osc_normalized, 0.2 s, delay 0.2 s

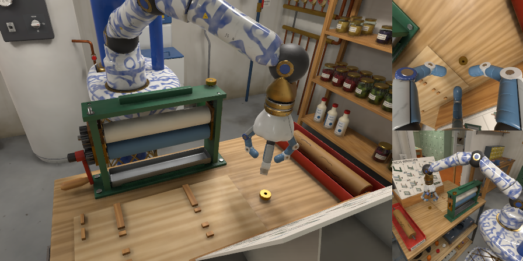R 600 231 105, -1 -1 -100, 95 33 -1, 46, tips 0 -31 132, 27 15 132, -27 15 133. Base. Camera 987 -125 519, -77 34 -54, 39 92 2

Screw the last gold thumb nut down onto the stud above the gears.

[0.023, 0.008, -0.147, 0.009, 0.000, 0.094, 0.35, 0.000, 0.000, 0.000, 0.000, 0.000, 0.000, 0.000, 0.000, 0.000, 0.000, 0.000, 0.000]
